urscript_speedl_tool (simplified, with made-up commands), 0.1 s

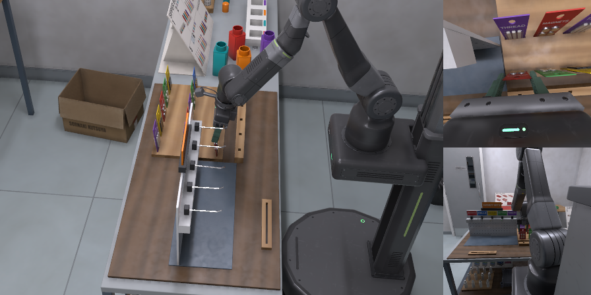R 36 1271 1447, -19 98 1, 6 0 100, 54. Base. Camera 1375, 3 68 73, 100 -4 0

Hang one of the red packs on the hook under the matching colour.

speedl(in_tool([0.033, -0.002, -0.106, 0.00, 0.00, 0.00]), a=5)
rq_move(140)
set_base([0.000, 0.000, 0.00])
